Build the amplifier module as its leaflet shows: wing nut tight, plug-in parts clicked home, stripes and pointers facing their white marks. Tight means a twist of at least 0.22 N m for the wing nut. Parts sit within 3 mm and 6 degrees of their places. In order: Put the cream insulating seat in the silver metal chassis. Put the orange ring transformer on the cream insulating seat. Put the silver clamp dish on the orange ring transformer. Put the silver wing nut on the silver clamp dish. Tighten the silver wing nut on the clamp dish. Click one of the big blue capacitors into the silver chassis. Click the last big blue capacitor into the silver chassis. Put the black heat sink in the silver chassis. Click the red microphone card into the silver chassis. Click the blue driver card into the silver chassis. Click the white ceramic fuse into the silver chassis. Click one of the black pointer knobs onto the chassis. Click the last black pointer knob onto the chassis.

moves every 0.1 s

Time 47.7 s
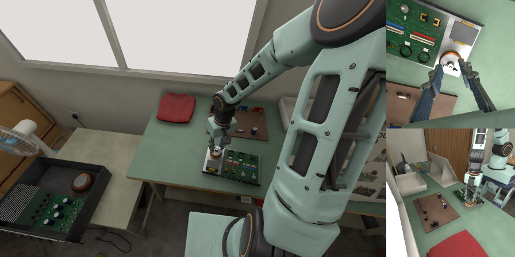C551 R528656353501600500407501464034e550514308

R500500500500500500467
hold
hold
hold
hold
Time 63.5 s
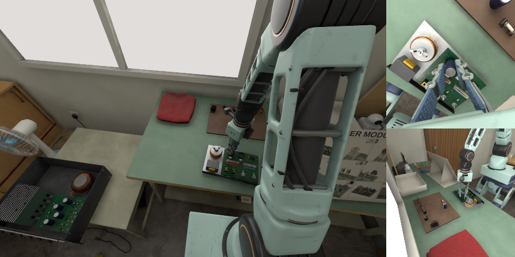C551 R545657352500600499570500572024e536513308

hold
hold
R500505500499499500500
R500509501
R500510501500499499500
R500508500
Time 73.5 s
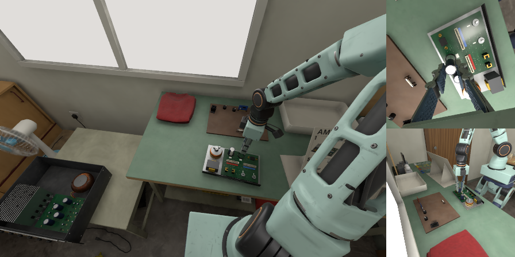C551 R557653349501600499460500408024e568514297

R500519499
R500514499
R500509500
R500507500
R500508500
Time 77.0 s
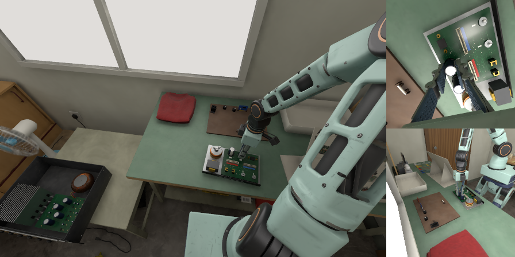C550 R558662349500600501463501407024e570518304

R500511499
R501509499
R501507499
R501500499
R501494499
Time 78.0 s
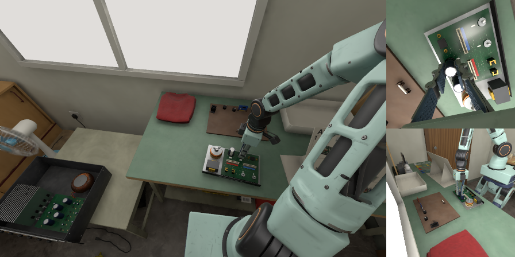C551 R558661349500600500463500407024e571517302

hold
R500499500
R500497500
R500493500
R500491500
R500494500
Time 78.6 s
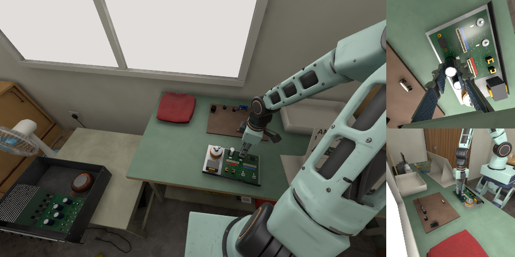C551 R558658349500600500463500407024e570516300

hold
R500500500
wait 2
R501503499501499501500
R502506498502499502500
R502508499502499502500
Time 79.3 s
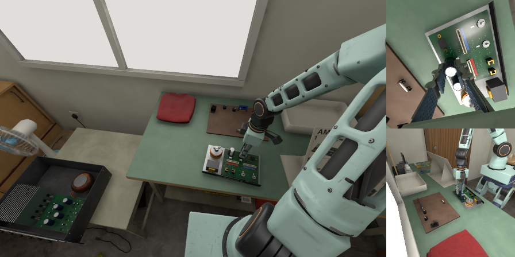C551 R558659348498600502464501407024e571516300

R501507500
R500507500
R500507500
R500508500
R501509498
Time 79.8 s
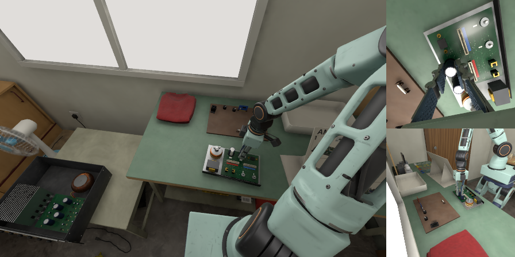C550 R558662349497600503464502407024e573518302

R501511498
R501511498
R502510498
R502508498
R502502498
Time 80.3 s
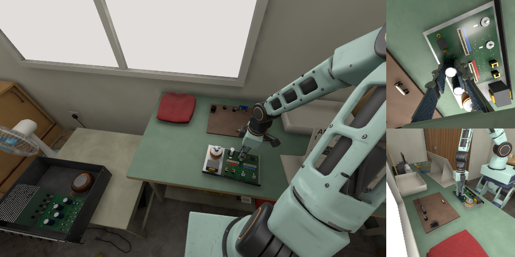C550 R558663349497600503464502407024e573519303

R502495498
R502492498
R501492499
R501494500
hold
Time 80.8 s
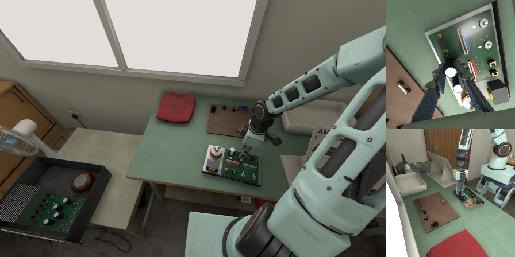C551 R558661348498600503464502407024e572517301

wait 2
R500499500
R500498500
R500494500
R500491500
R500493500
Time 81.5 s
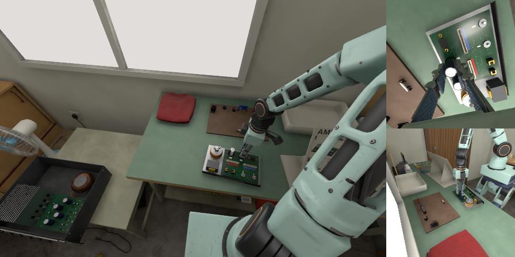C551 R558658348498600502464502407024e572516299

R500497500
hold
hold
R499505500499502500500
R499509500499504500500
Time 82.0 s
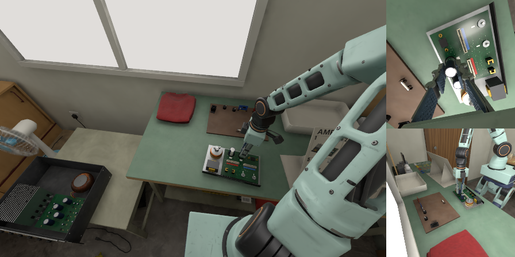C550 R558658348498600502463501407024e572516299

R500509500500503500500
R500507500
R500507499
R500506500500500500510
R500505499
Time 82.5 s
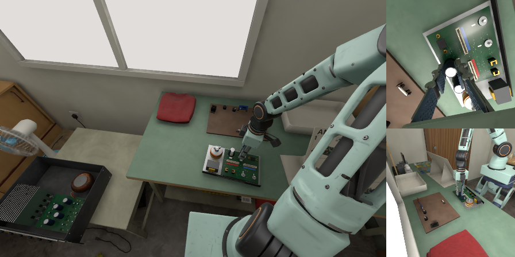C551 R558662348498600502460501408027e572518302

hold
R500500500
R500498500
R500491500
R500483500
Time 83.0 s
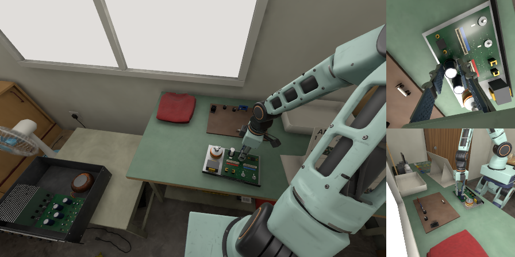C551 R558661348498600502461501408034e571517301

R501481500
R501483500
R500489501
R500494501
hold
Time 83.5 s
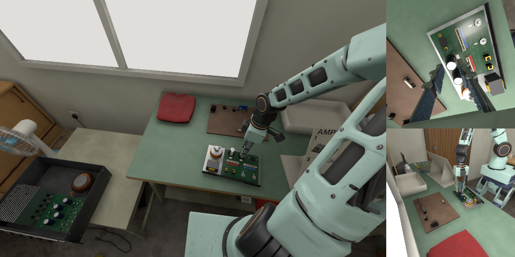C551 R558654348498600502461501408034e570514296

hold
R500500500500500500466
hold
hold
hold
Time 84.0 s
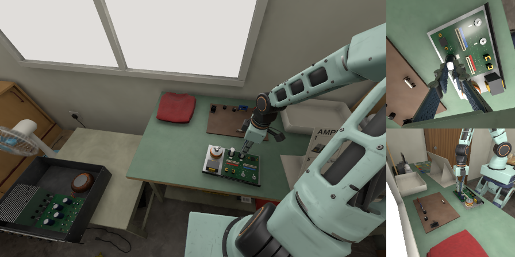C551 R558654348498600502461501408008e570514296

hold
hold
hold
R500503500
R500506500
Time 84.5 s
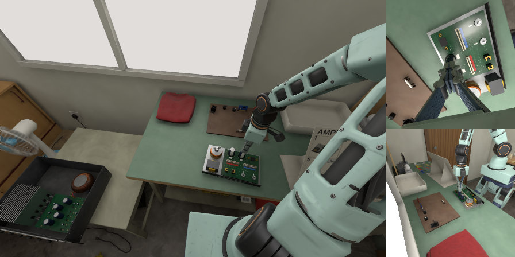C550 R558654348498600502461501408000e571514296

R499507500
R499507500
R500509501
R500511501
R500511501
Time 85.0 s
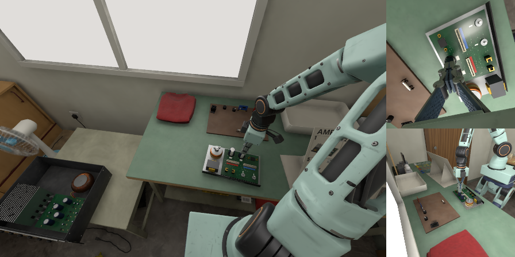C550 R558656349498600502461501408000e571515298

R500513501
hold
hold
hold
R500507500
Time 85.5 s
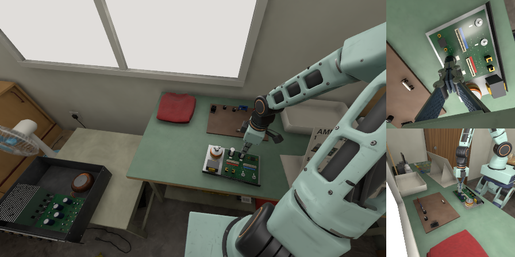C550 R558656349498600502461501408000e571515299

R500500501
R498489507
R496480515500500500540
R490479529
R484485544500499500500
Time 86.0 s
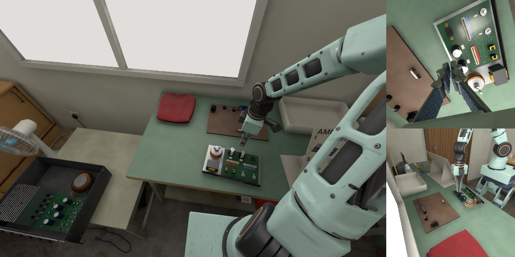C550 R555649358498600502461501408011e569514297

R480492555
R479496561500499499500e499525539
R478499563500498499500
R478502564500498499500
R478504563500498499500
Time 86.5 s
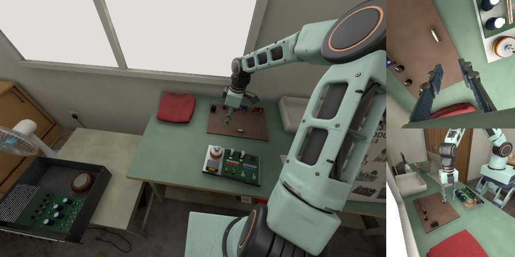C551 R543647390499600500463499407040e567528318

R478505562
R479507561501498499500
R481509557
R484509548502498499500
R487507538
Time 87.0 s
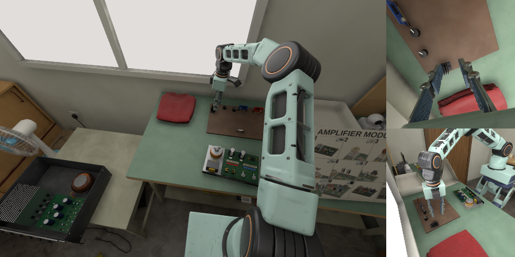C551 R533651419500600499467499406040e555552338

R491506527
R495505517
R498503508501500499500
hold
hold
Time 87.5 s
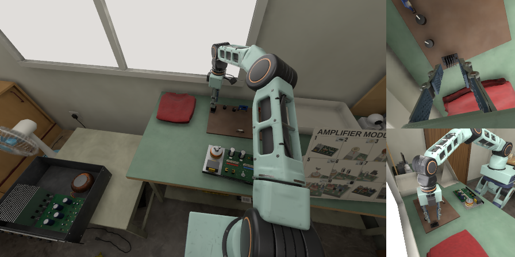C551 R531653426501600500467500406040e549561343

hold
R501505500
R500511501
R500516501
R500516500
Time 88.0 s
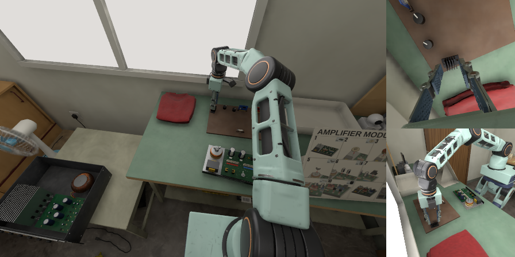C551 R531658426501600500467500406040e549563344

R500514500
R500512500
R500507500
hold
hold
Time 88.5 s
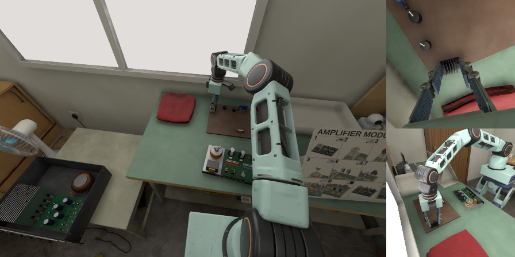C551 R531662426501600500467501406040e549565344

R500500500500500501473
R500500500
R500500500500500500500
hold
R500500500
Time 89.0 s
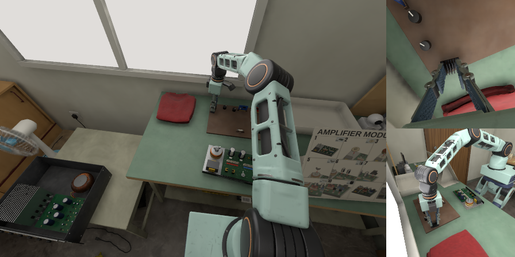C551 R531662426500600500467500406025e549565344

hold
hold
hold
R500494500
R500487499
R502478496500502500500
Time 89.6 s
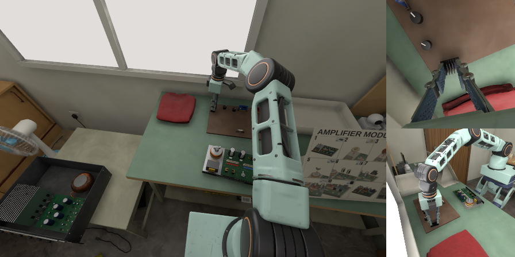C551 R531659426501600500467500406025e549563344

R505471491500505500500
R511469477500509500500e518463483
R518472463499515501500
R524478451499521501500
R526485445499526501500
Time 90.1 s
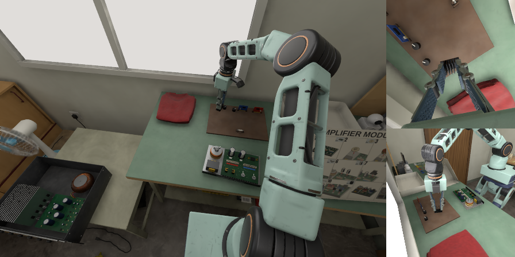C551 R538645410501600501446501416025e559541332

R526491444498529500500
R528494443498531500500
R528498443498531501500
R528501442498532501500
R528503443498532500500
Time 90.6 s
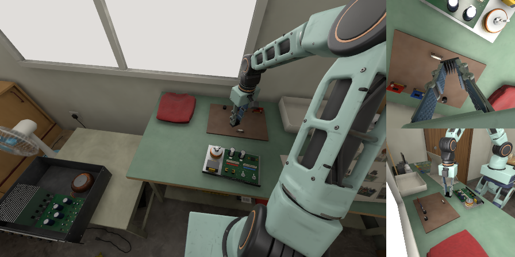C550 R553643379500600501409500459025e562519310

R527505444499531500500
R526507446499530500500
R524508450499529500500
R520509459499524500500
R516509467499519500500
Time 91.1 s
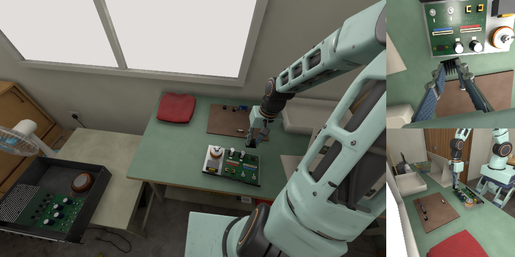C551 R567646352500600501401500512025e561510295

R511507477499513500500
R507505486499508500500
R504502493
hold
R500500500
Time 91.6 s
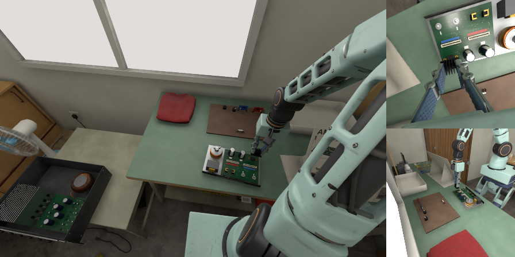C551 R570649345500600500403500525025e561509293

hold
R500501500
R500505500
R499510500
R499515500e508507509
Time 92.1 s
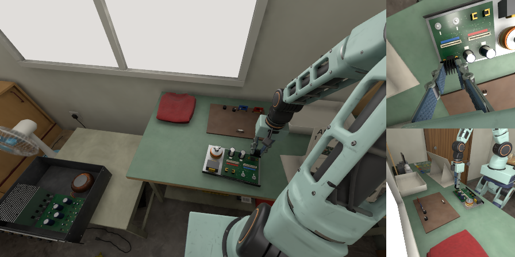C551 R570651345500600499403500525025e561510295

R500517499
R500514500
R500510500
R500507500
R500507500
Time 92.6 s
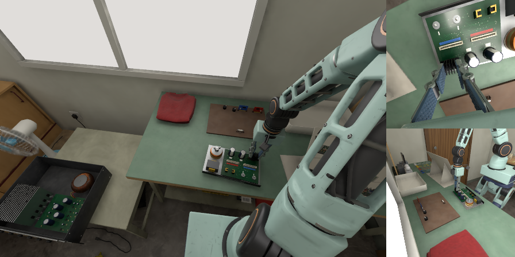C551 R570658345500600499403500525025e564513300

R500507500
R500506500
hold
hold
hold
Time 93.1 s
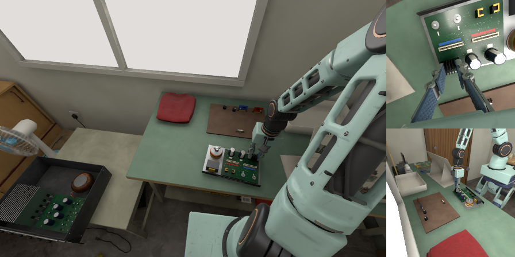C551 R570660345500600500403500525025e565514301

R500501500500500500510
hold
hold
hold
R500498500
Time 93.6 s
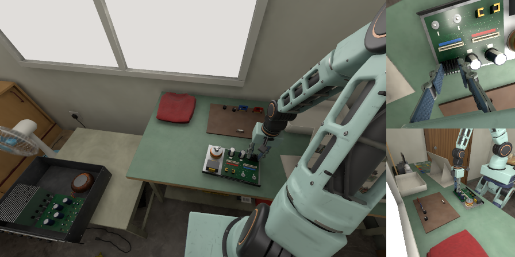C551 R570660345500600500403500525035e565515302

R500493500
R500487501
R502480505500502500500
R504475512500505500481
R508476527500510500500
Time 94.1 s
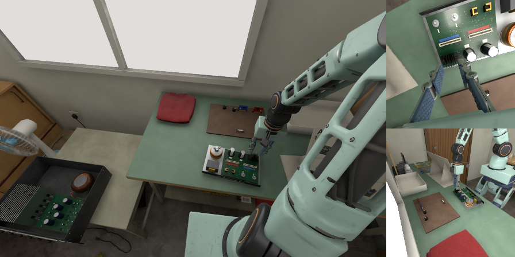C550 R571652347500600500404500528034e563511296

R513481543500517500500
R518487556500525500500
R519493560500530500500
R519497562500534500500
R519500563500535500500e505531538
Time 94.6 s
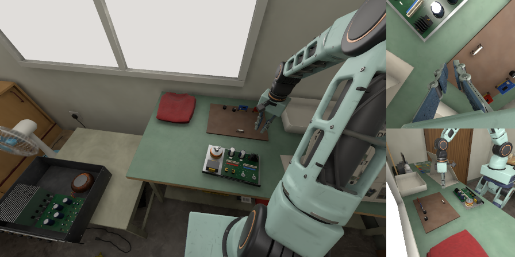C551 R580645376499600499428500570016e564520310

R520502563501535499500e504536539
R521504563501536499500
R519506560501535499500
R518508557502534499500
R515508549502530499500
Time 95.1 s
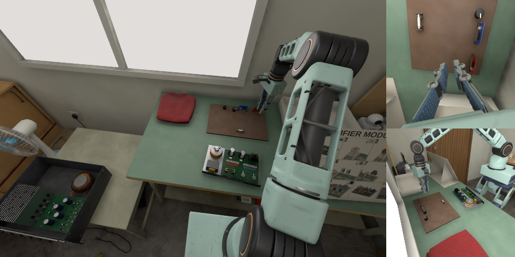C551 R590647408499600499486501599016e565545332

R513508539501524499500
R509507527501516499500
R506505517502510499500
R503502509
R501501503501501500500
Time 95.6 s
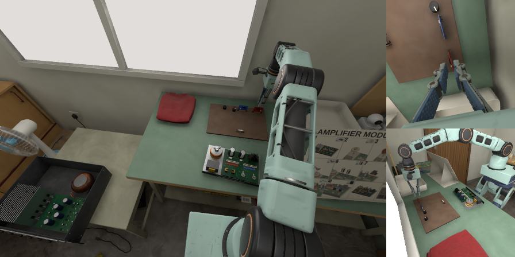C551 R594650421500600500514500599016e565564340

hold
hold
R500503500500501500500
R501507501
R501512501501501500500
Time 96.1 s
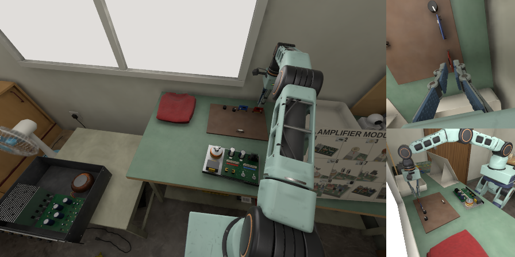C551 R594652422500600500515500599016e565565341

R500514500
R500512499
R500509500
hold
hold
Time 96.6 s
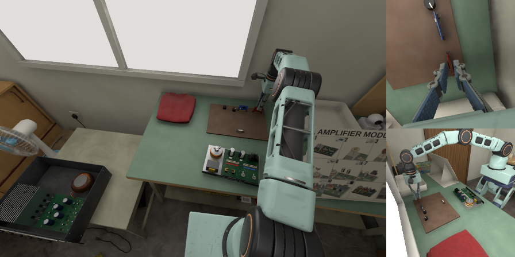C551 R594657421500600501516499599016e565566341

R500499500500500500484
R500500500
hold
hold
hold
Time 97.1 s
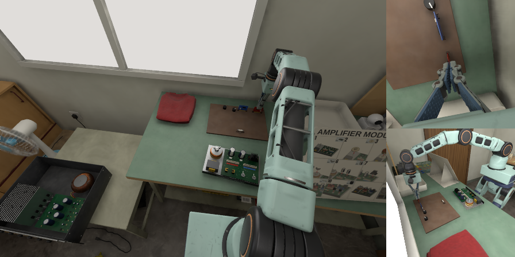C551 R594657422500600501516499599001e565566341

hold
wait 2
R500494500
R499486499
R498476496
R495471491
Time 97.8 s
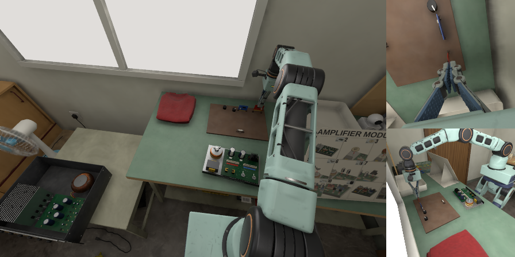C551 R593651421500600501516499599000e565562340

R487469479
R479471466499501500500
R472476454499502500500
R469483447499502500500e484442463
R467489442499502500500
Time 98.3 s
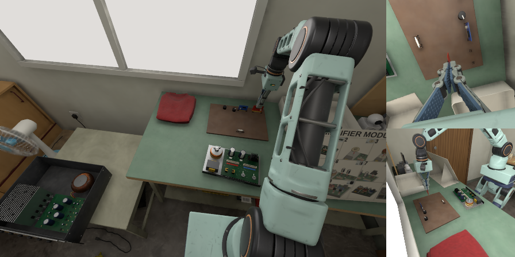C551 R582638402500600502518498598000e558531325

R466492441498502500500
R465496441498502501500
R465499442498502501500
R466502442498502501500
R467504444498502500500
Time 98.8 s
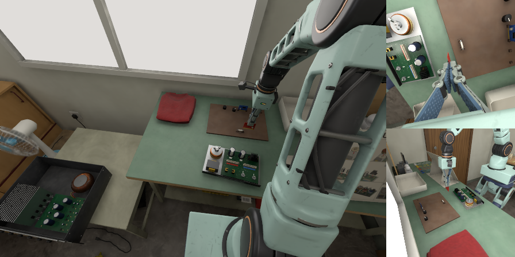C550 R564636370500600501521499598000e547511304

R467505445499502500500
R470506449499502501500
R474507455499502501500
R479507464
R485506475499501500500
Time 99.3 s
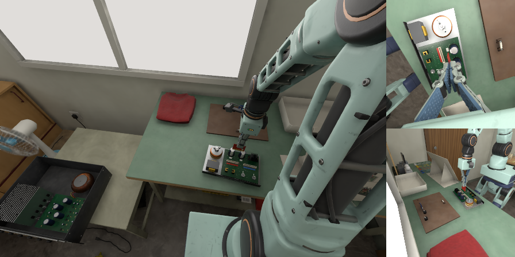C550 R548640345500600501525499597000e540503287

R491505485
R496503493
R498501497499500501500
hold
hold
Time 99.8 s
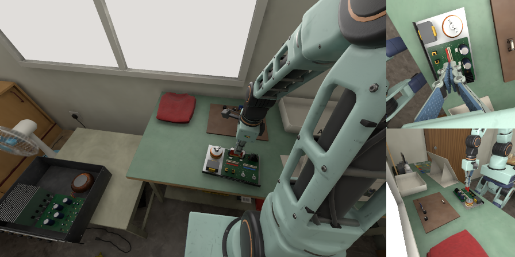C551 R546641340500600500525500597000e540503286

R500504501
R500510500
R500518500
R500523500
R500523500
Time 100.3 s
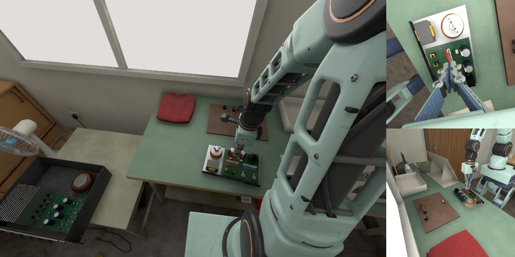C551 R546648341500600500525501597000e540505293

R500519500
R500514499
R500509499
R500507500
R500507500
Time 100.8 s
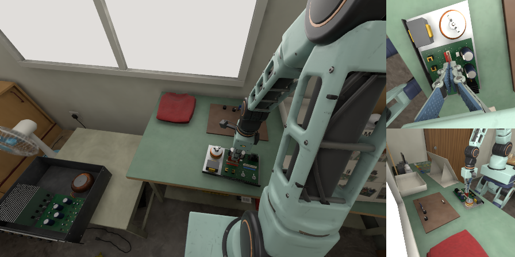C550 R546655341500600500525500597000e541508299

R500508500
R500510500
R500511500
R500511499
Re504505508
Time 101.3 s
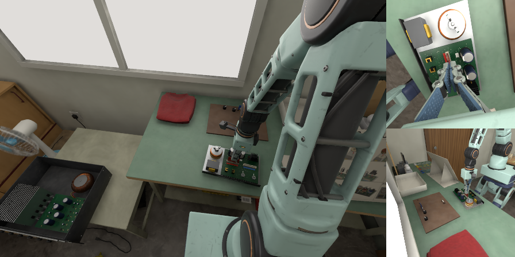C550 R546657341500600500525500597001e541509302

hold
hold
R499506498
R499502498
R500500499
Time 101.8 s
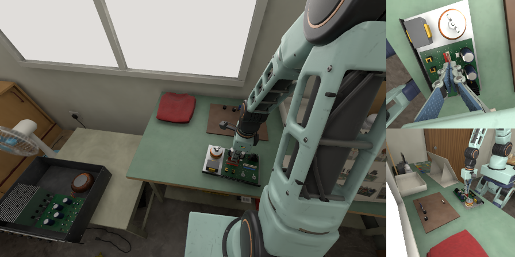C550 R546657341500600500525500597000e542509300

R500499500
hold
hold
R500499500500500500510
R500500500500500500505
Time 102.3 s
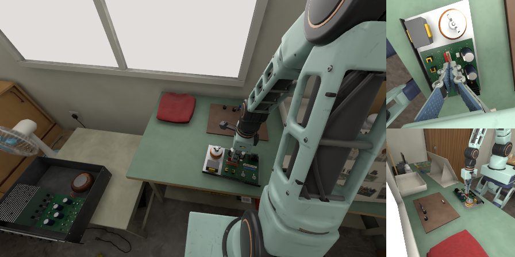C551 R546657340500600500525500597001e542509300

hold
hold
R500497500
R500492500
R501486504
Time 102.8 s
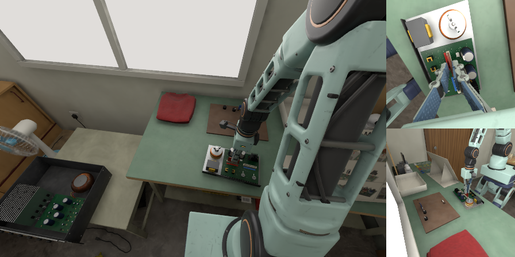C551 R546655340500600500525500597011e542508299

R504481512
R508480524500500500505
R512484538500499500500
R515489548
R517493554500498500500
